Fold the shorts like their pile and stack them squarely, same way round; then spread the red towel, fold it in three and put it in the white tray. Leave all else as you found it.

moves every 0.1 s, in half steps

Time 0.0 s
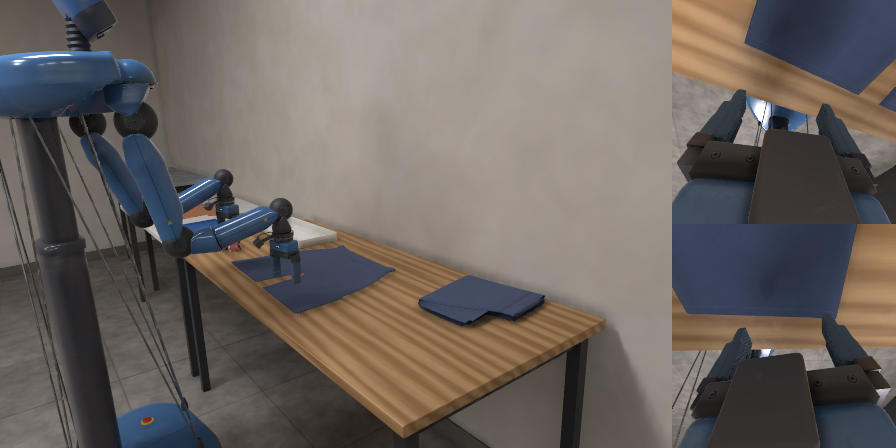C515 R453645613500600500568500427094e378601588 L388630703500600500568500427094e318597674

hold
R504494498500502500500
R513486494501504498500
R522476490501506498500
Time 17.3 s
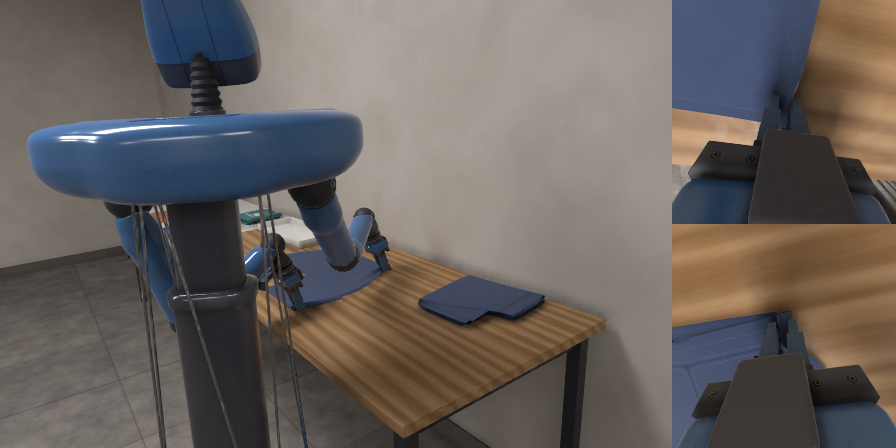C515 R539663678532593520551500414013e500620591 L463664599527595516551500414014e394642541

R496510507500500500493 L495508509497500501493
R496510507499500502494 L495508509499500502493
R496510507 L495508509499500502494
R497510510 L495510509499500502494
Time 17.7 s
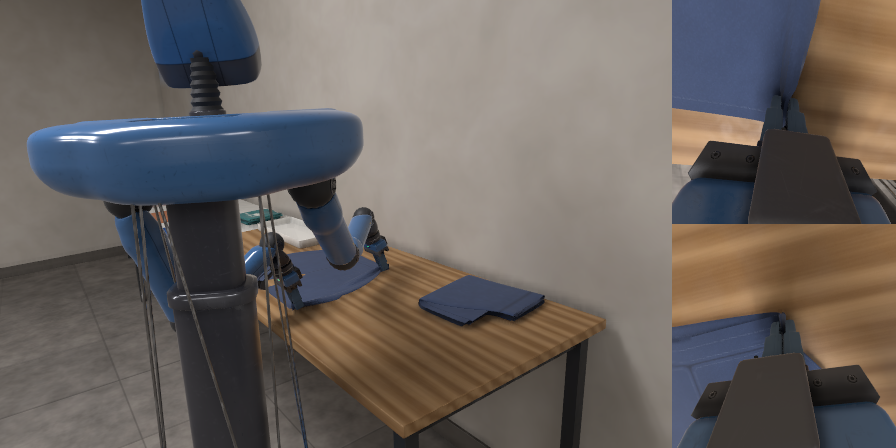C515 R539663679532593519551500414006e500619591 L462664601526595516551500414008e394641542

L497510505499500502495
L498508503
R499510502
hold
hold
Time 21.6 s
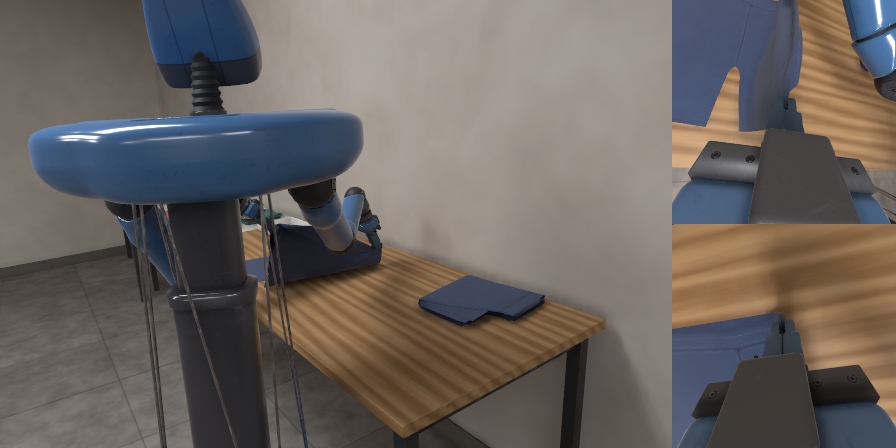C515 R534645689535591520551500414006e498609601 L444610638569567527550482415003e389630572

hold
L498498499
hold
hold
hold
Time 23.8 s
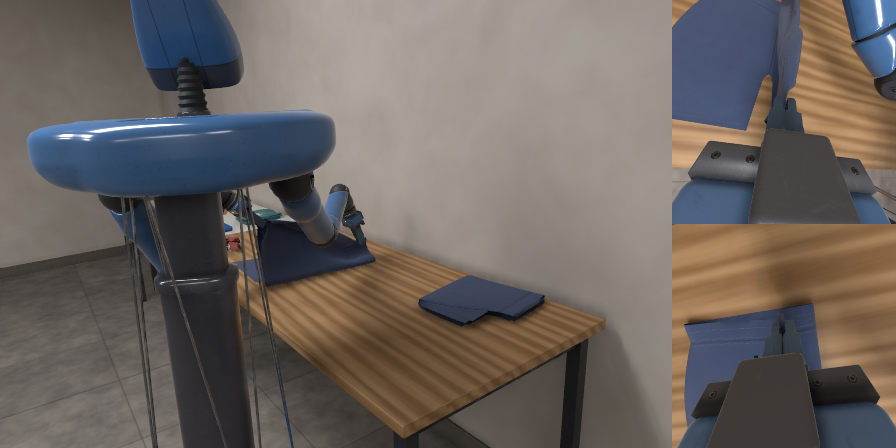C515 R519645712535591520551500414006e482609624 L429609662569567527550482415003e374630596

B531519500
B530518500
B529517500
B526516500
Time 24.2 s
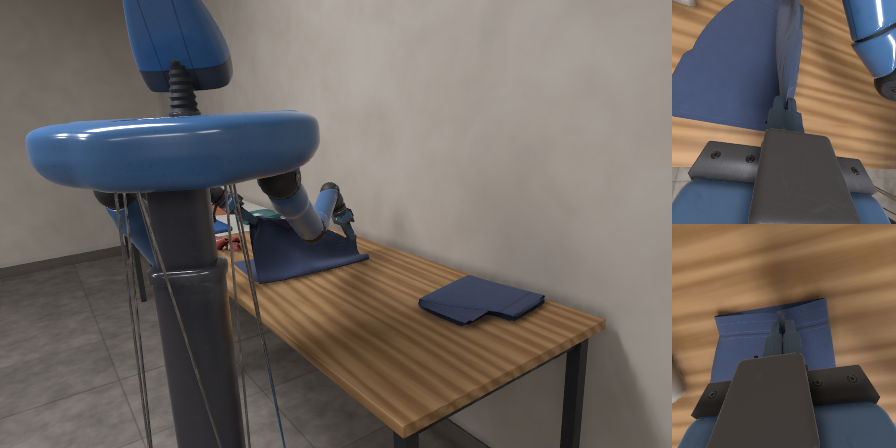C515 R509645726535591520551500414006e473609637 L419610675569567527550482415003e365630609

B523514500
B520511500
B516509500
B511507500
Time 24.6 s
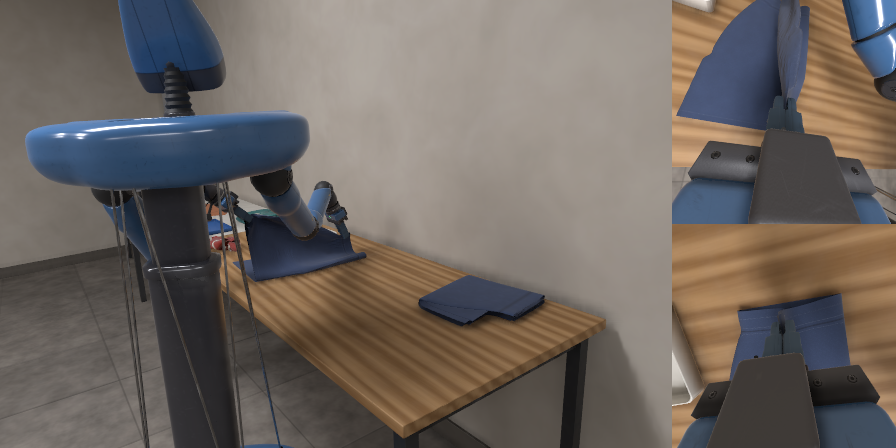C515 R504645735535591520551500414006e467609646 L414610684569567527550482415003e359630618

B506504500
hold
hold
hold
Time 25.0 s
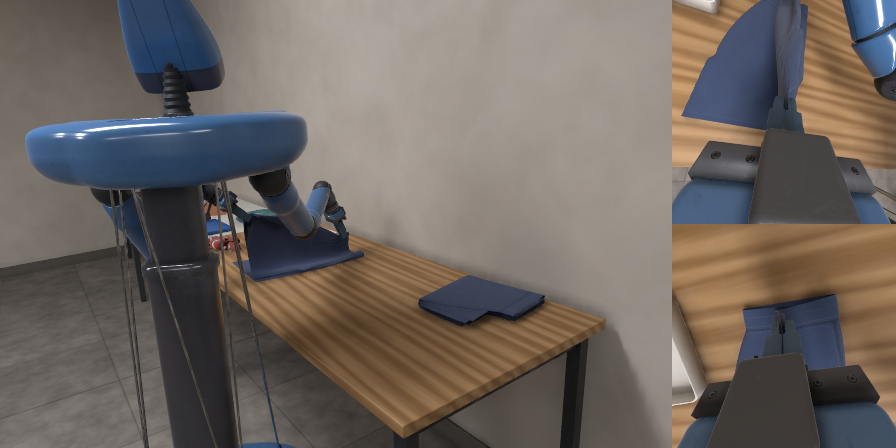C515 R503645736535591520551500414006e466609648 L413610685569567527550482415003e358630619

hold
hold
L499500502
hold
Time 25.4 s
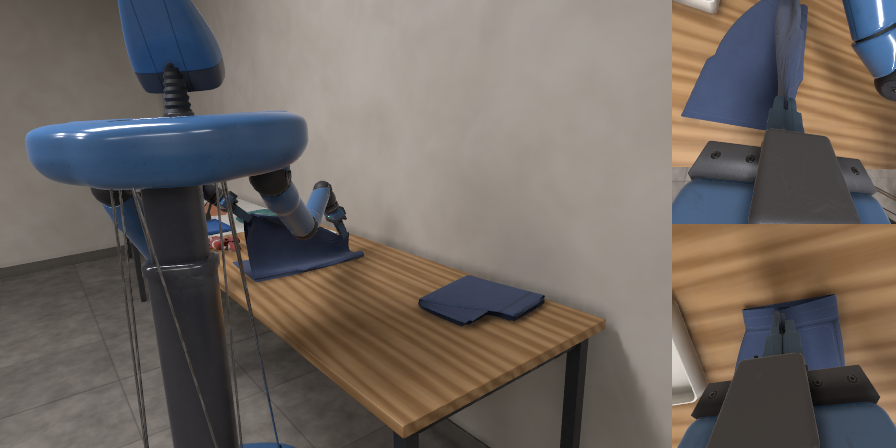C515 R503645736535591520551500414006e466609647 L413610686569567527550482415003e358630619

R501498498 L499498497
hold
hold
hold
hold
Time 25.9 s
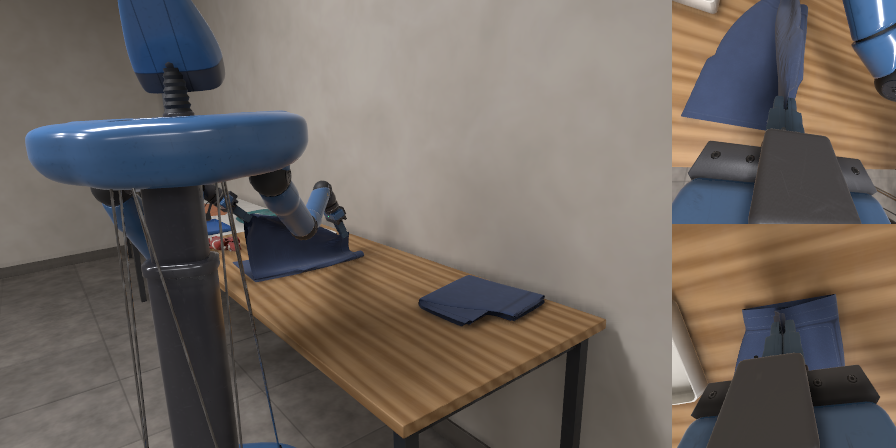C515 R503645736535591520551500414006e466609647 L413610685569567527550482415003e358630619

hold
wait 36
R500500500 L496500502
R499502502 L492504509497500501500
R498504503499500497500 L489508515496500500500
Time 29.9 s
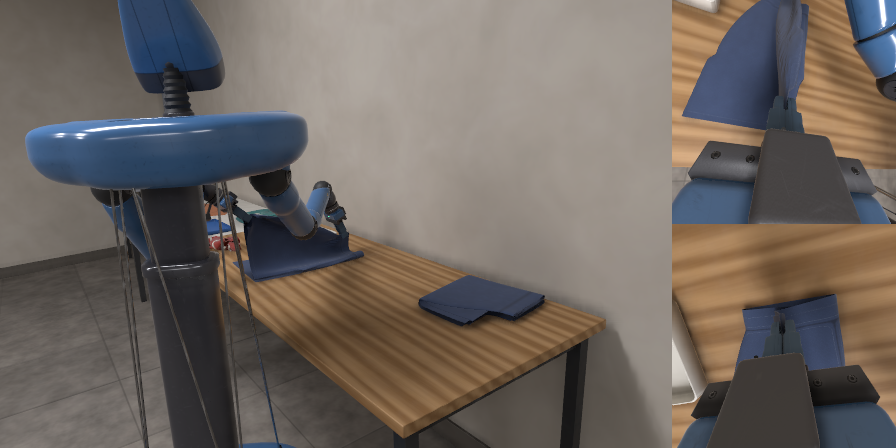C515 R503645736535591520551500414006e466609648 L412610686569568526550482415003e357630620

R500506504499500495500 L485512519496500500500
R499508506499500495500 L482518524493500500500
R499508506499500495500 L481522528493502500500
R499508506499498495500 L479526529493502500500
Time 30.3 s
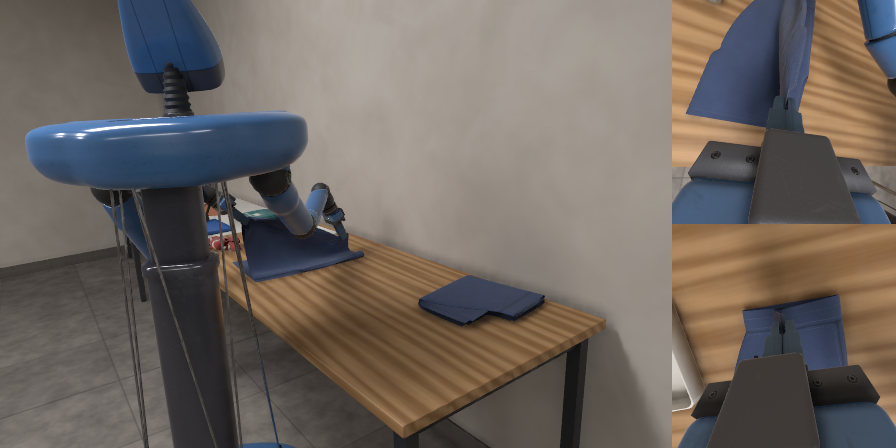C515 R502647737538590519551497414006e465608649 L409614692569569522549478416003e355629622

R499510506499498495500 L479528529490500501500
R499510506499500495500 L479530532490500501500
R498508508497500494500 L480532530492502502500
R499510506497500494500 L480536527490502501500
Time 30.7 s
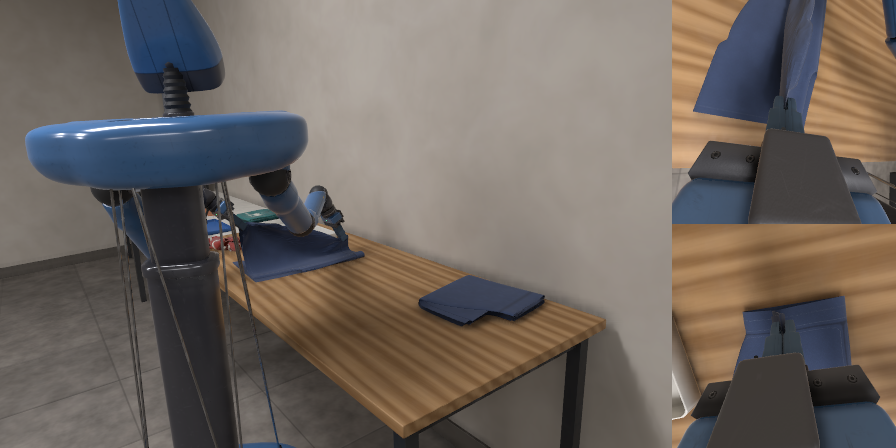C515 R502649738541589518551494414006e464606650 L405621698568571517549473417003e353627626

R499510506498500492500 L479538529486502501500
R499510506498498492500 L481540528485502503500
R500510507498498492500 L480544527485504503500
R500510504498500492500 L481546526485504503500
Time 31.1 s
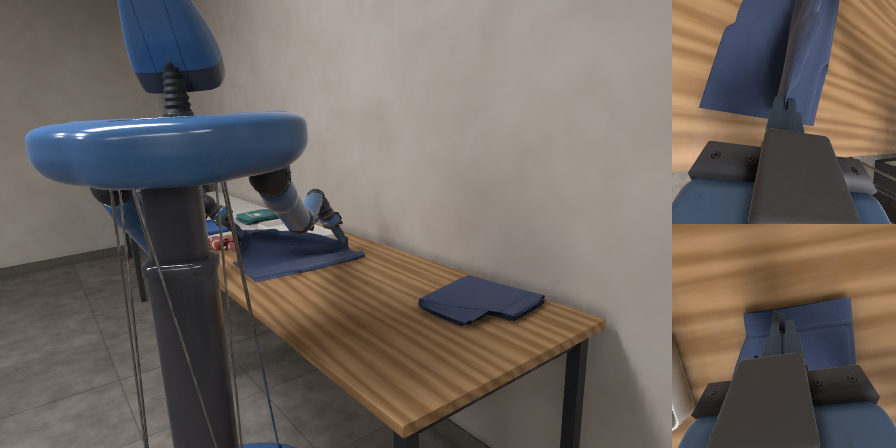C515 R502652740547587516551488415006e462604652 L400631705567574506547463420003e351623630

R500510504498500492500 L483546525485504503500
R499512506497498494500 L484546523485504503500
R500512504497500494500 L486546520485504503500
R498512503497500494500 L490548517485504503500
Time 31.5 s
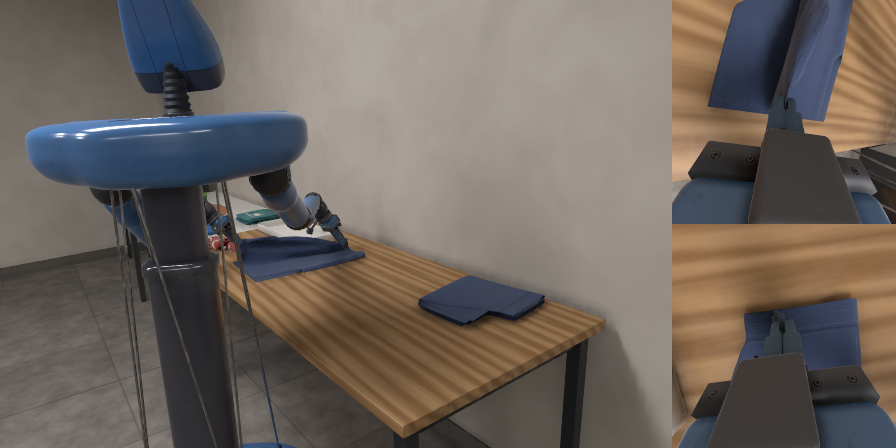C515 R501654741551585515551484415006e461601654 L397641710566575496545455423003e350617637

R498512503497498494500 L490548517485504503500
R499512506498498492500 L491546516486504504500
R500512504498500492500 L493544512486504504500
R499510502497500494500 L494540510487504502500
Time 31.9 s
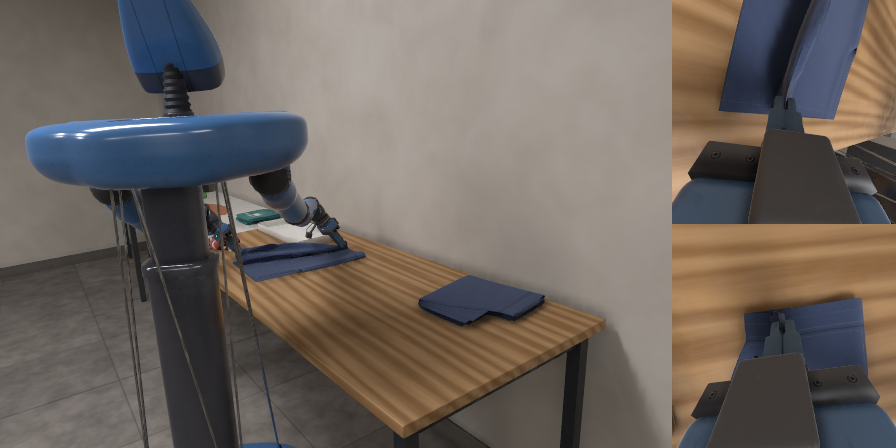C515 R501657743556582513550479416006e460597656 L395653714564575483543447427003e350608644

R500510500 L495534509490504501500
R500506500499500497500 L497524505495502501500
R500504500499500497500 L499516502495502501500
R500502500 L498508499
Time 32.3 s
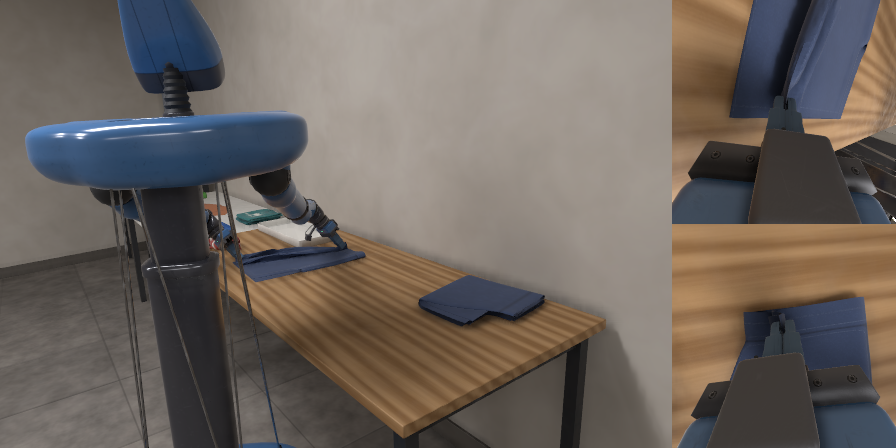C515 R501659743558580512549476416005e459593658 L394659715564574477542442430003e351597651

hold
hold
hold
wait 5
L501500498
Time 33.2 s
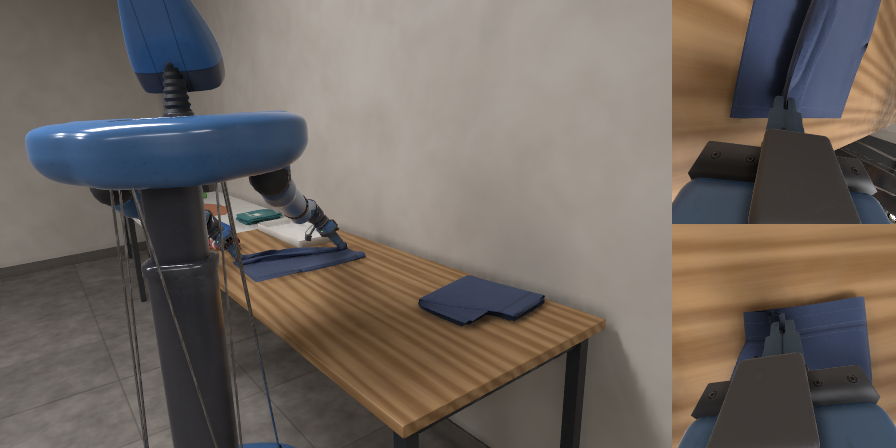C515 R500659743558580512549476416005e459593659 L394659715563574477542442430003e351596652

hold
R502500501500500500511 L500500500502500501512
R500502504502498501500 L498504503509500508500
R498504508505498503518 L496510507520500514520
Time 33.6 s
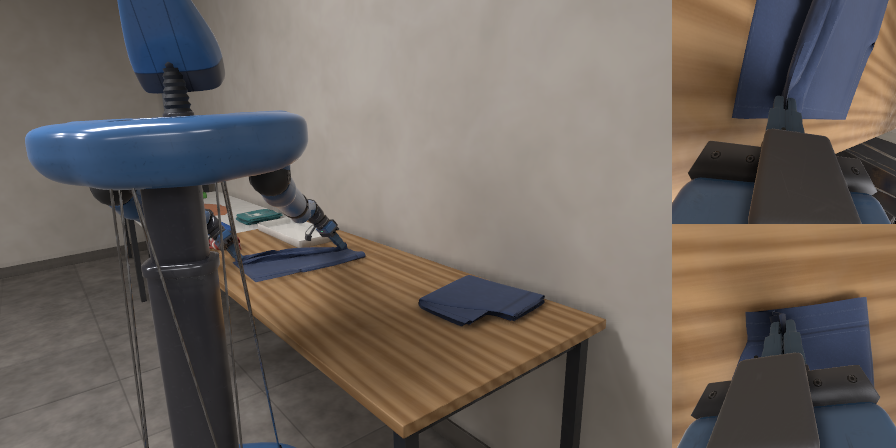C515 R500659744557581513550478416014e459592659 L394660716560578481544448427011e351600650

R496506507507500504500 L496508507524500514500
R496504507509500505511 L496504507524500514513
R495502509509500505500 L495502509524500514500
R495500509509500505507 L495500509524500514508
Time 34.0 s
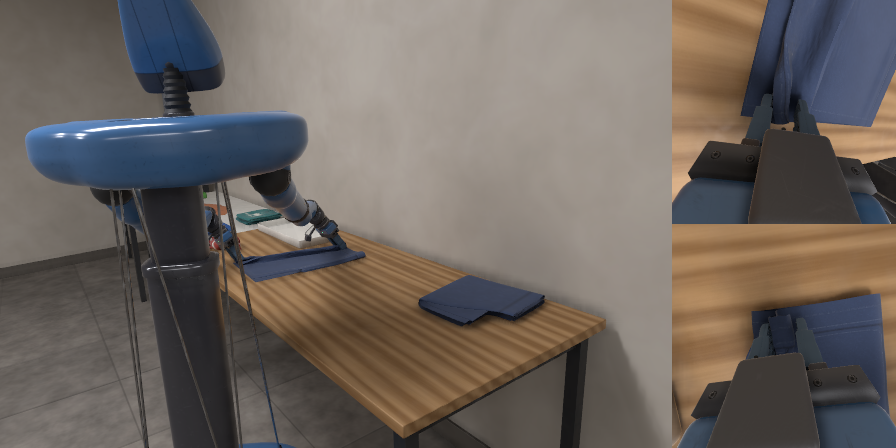C515 R499660745555582517551484415032e460596657 L393661718552585495548465419031e353611641

R495500509509500505500 L495498509524500514500
R495500509509500505508 L495498509524500514507
R493500508509500505500 L495498509524500514500
R495500509509500505503 L495498509524500514504
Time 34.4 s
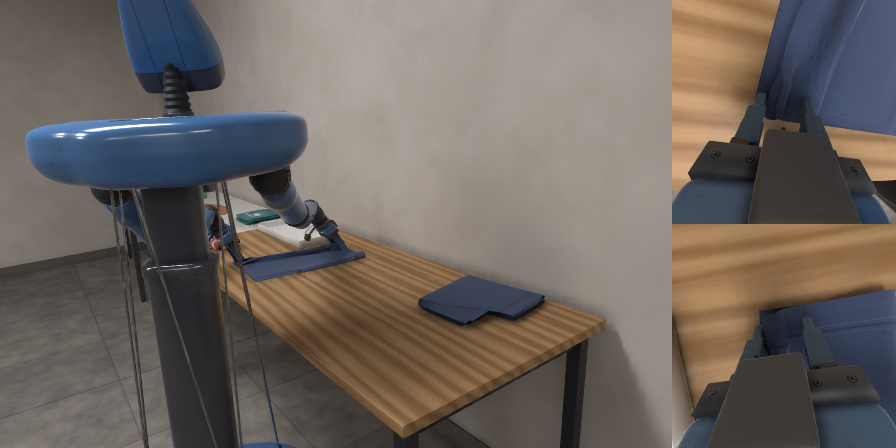C515 R498660747552583522551491414047e460599655 L392661720543590511551487415046e354618635

R495498509509500505500 L495500509516500512500
R494498506509500505500 L496502507509500505500
R497500505 L497500505
hold
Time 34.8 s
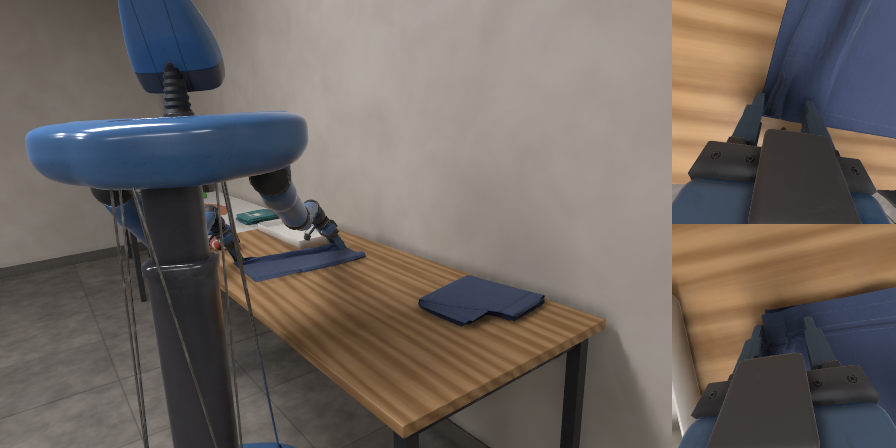C515 R497660749549583527551498414050e460601654 L391661721538591519551496414050e355621632

hold
hold
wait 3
R501498498
hold
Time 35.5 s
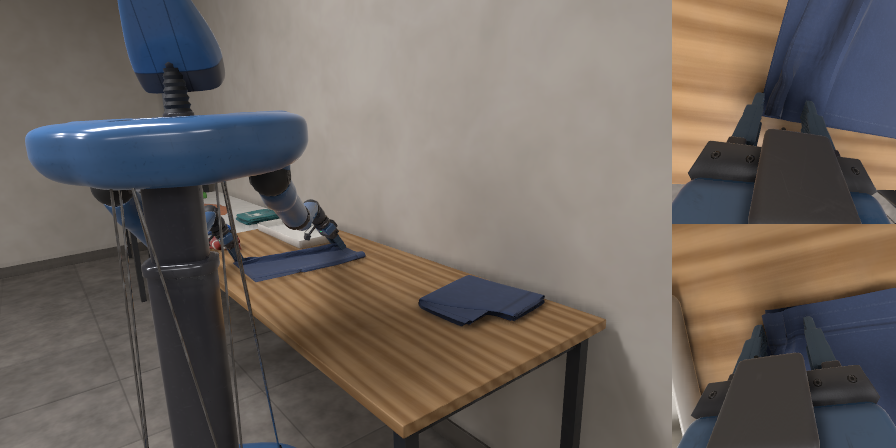C515 R497660749549583527551498414050e460601654 L391661721538591519551496414050e355620633

hold
hold
R493500505506500501500 L494502506503500502500
R487500511511500502500 L489502515505500503500
R489500512511500504500 L490502517505500503500
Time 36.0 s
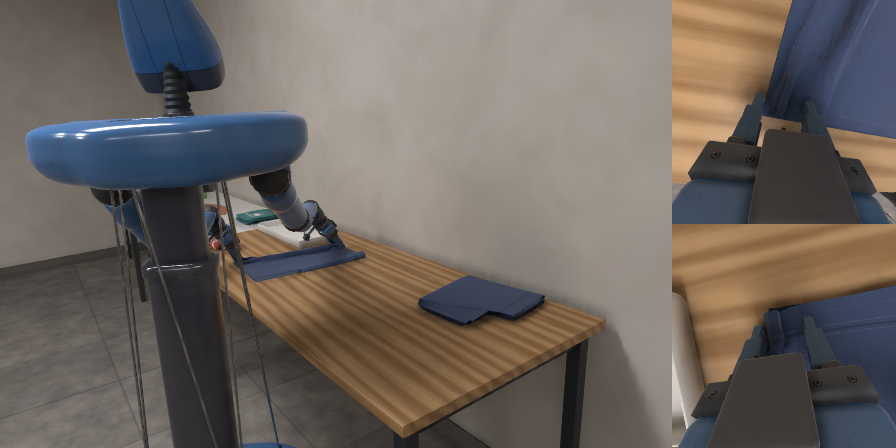C515 R496660749548582530551501414050e459603653 L390661722537591520551498414050e355620633

R490498513510500506500 L490502517504500505500
R492498514509500505500 L489502515504500505500
R492498514509500505500 L491500516505500503500
R492498514510500506500 L491500516505500503500
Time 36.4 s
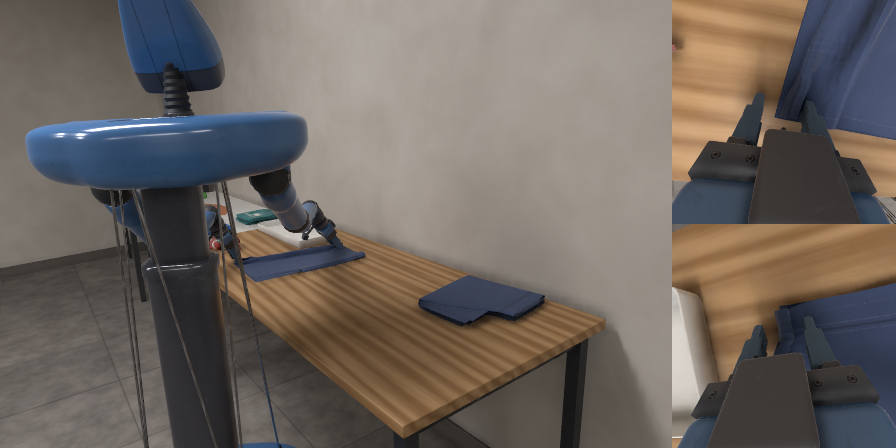C515 R494660753545582536551510415050e459604652 L388662727534591524551503414050e354619634

R492498514510500506500 L491498516505500503500
R492496514510500506500 L491496516505500503500
R492496514510500506500 L491498516505500503500
R492498514509500505500 L491498516505500503500
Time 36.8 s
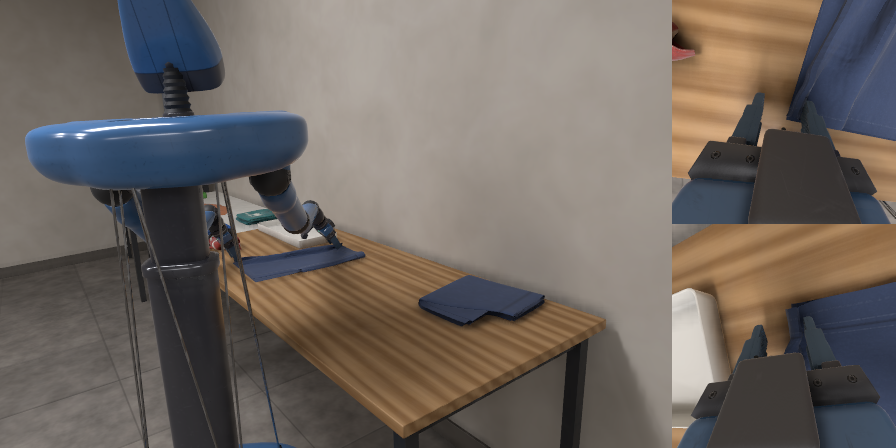C515 R492659756541580543550519416050e460605652 L386661730532591527551507414050e354617636

R490498513509500505500 L488498516505500503500
R490498513 L488498516
R490500513 L490498517502500501500
R491498516502498501500 L491498516
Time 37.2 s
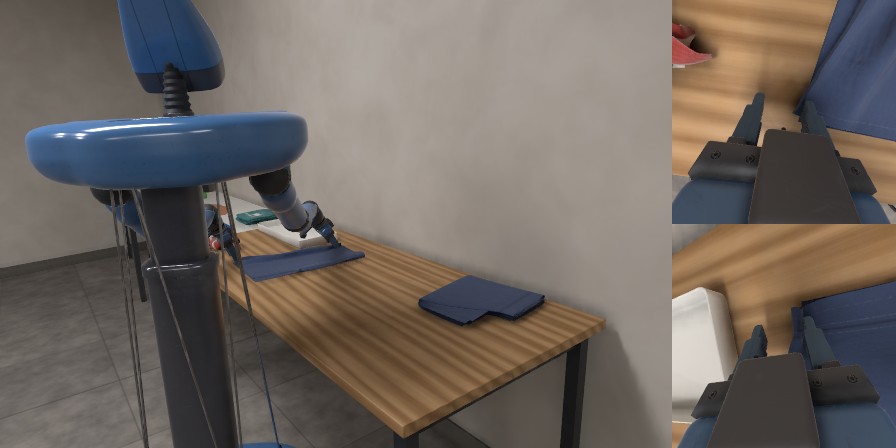C515 R491659759540580546550523416050e459602653 L384661734531590529551510414050e354615638

R492496514 L490498513
R491486508 L490486510
R490474506 L490474506
R490468501 L490468501
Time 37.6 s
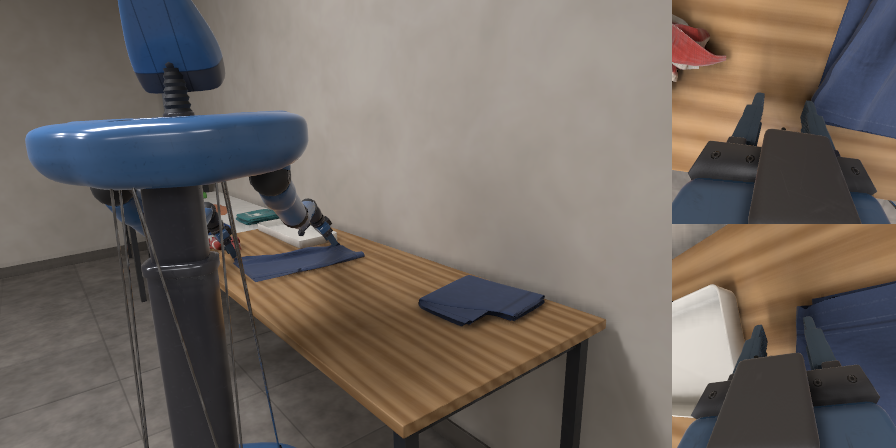C515 R488656761539580546550524417050e458600655 L381658736531590529551511414050e353613640

R490462501 L490462501
R490458501 L490458501
R491458504 L492458502
R495476501 L495474501
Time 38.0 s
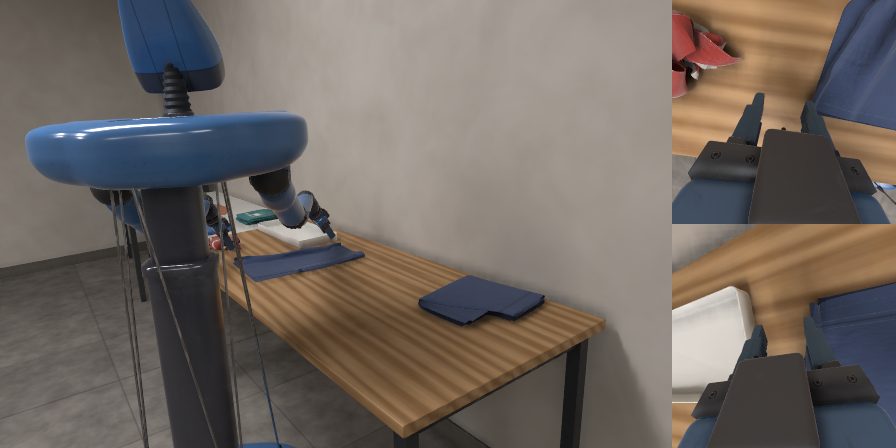C515 R486648762539580547550524417050e457600655 L379649737531590530551511415050e352612641

R498492499
hold
hold
R498498487499500502494
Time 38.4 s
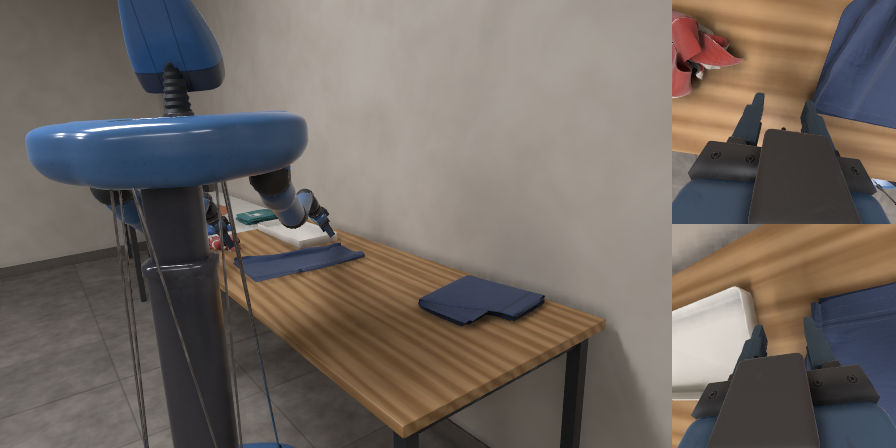C515 R486647762539580547550524417050e457600655 L379648737531590530551511414050e352611642

R493498473496500502487
R486502455493500505500
R480504442492498507481
R476504433491498508500
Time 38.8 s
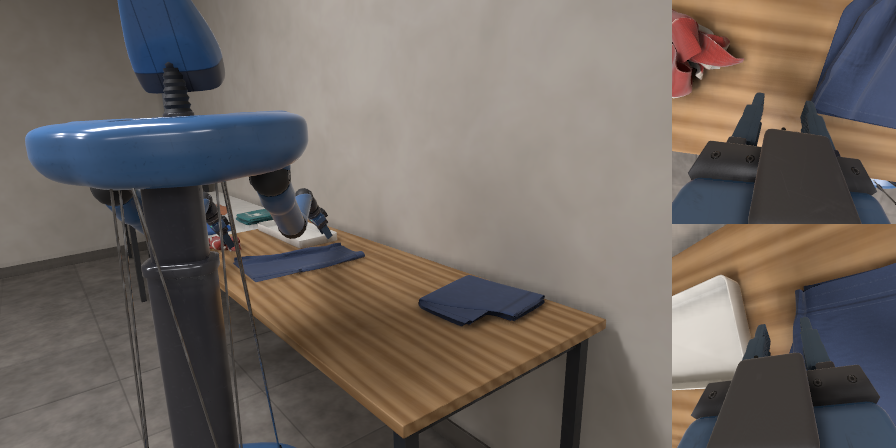C515 R483647755536582544550523416042e457610648 L379649737531590529551511414050e352611642

R471506430490498510490
R468508431487498511500
R464508433487498511494
R460508438490496510500
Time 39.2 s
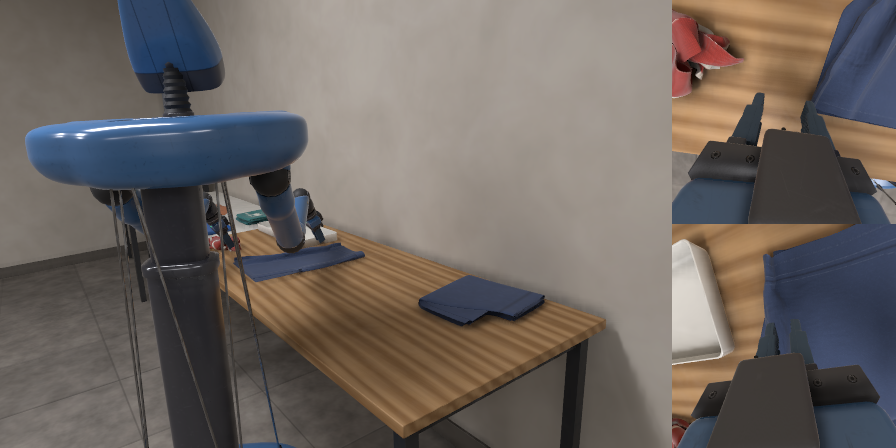C515 R476649738528589537550519415018e455620640 L379648737531590529551511414050e352611642

R456510440487496511496
R447516440484498512500
R442522437483498513500
R444526438483498513500
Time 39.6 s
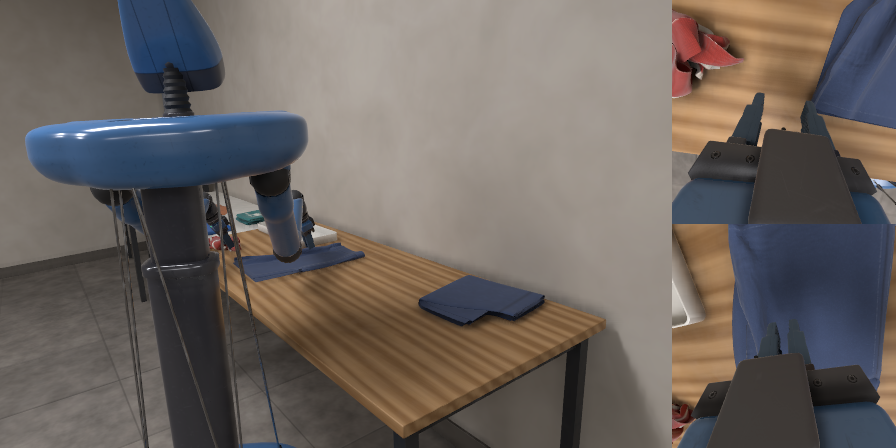C515 R466651726520594529550515415014e452625633 L379648737531590529551511414050e352611642

R448530447485498514500
R460534465486498513500
R471534486489498512500
R477528503492498509500
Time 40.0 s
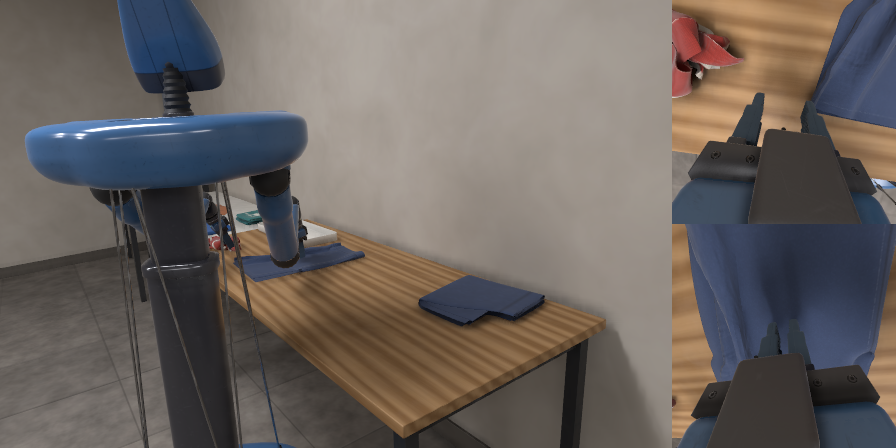C515 R455659716509598518551511415014e451628630 L379648737531590530551511414050e352611642

R481520512
R481510521499500502500
R482504527
R484500528502500501500
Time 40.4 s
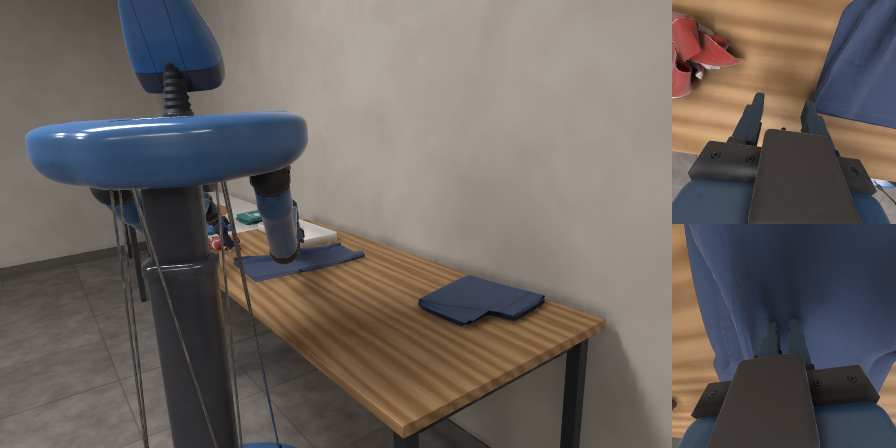C515 R451662720507598516551510414014e450625634 L379648737531590530551511414050e352611642

R484498528503500502500
R483498529505500503500
R483498529
R483498529503500502500
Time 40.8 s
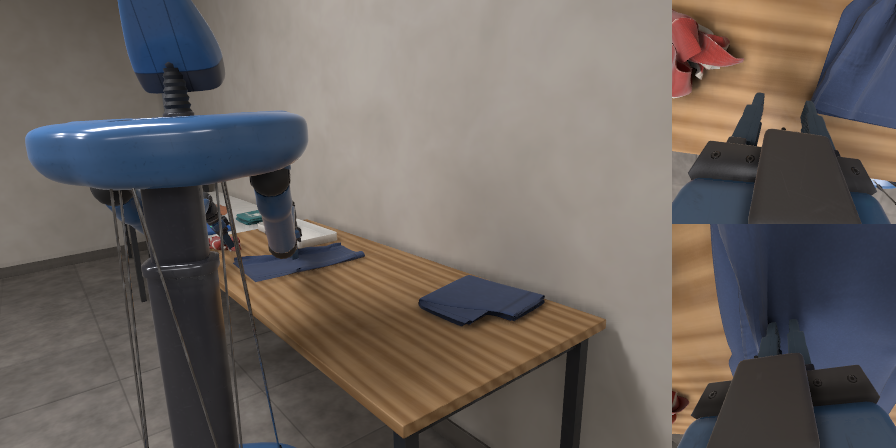C515 R448662727506598518551513415014e448621638 L379649737531590530551511414050e352611642

R482498527505500503500
R482498527505500503500
R484500528505500503500
R483498529505500503500
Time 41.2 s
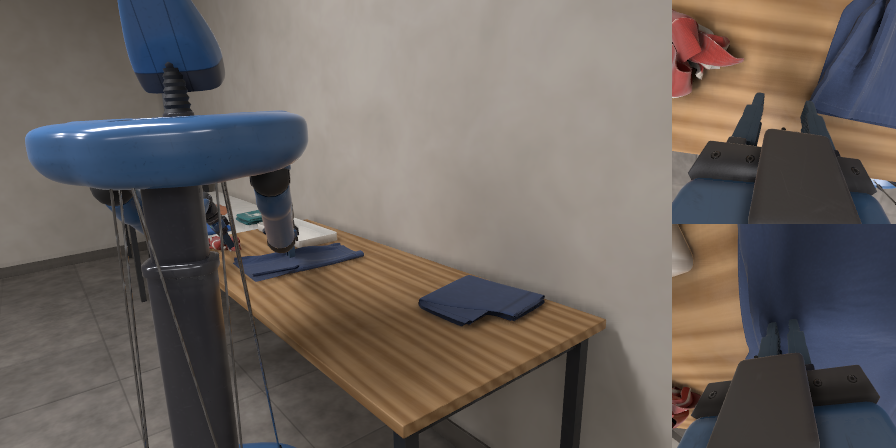C515 R444662733504598522550517415014e447618642 L379648737531590530551511414050e352611642

R483498529503500502500
R483498529503500502500
R481500528505500503500
R481500528505500503500
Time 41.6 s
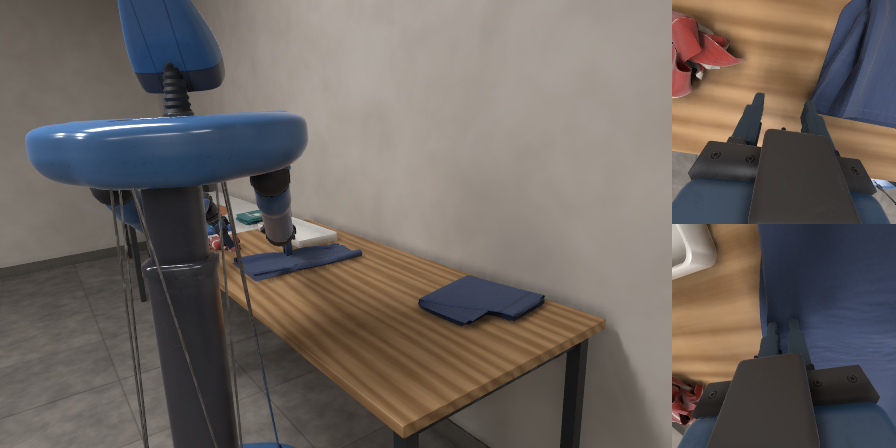C515 R440662739502597524550520416014e446613646 L379648737531590530551511414050e352611642

R483500529503500502500
R483498529503500502500
R483498529505500503500
R484500528505500503497
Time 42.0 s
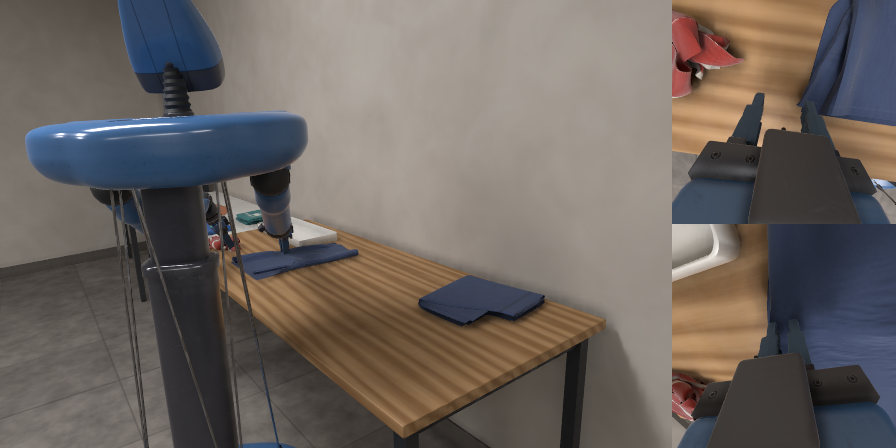C515 R436662746501596527549523416015e444607651 L379648737531590530551511414050e352611642

R482498527503500502509
R484484521504500498500
R489466512502502492500
R498450499501504487500
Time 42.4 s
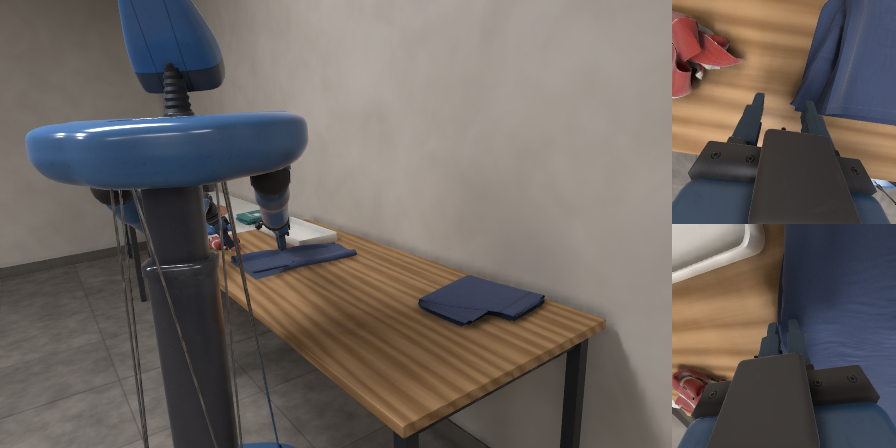C515 R433658750503596529549524416014e441601654 L379649737531590529551511414050e352611642

R505436487501504482500
R515436470499502478500
R522444462495502476500
R515468474
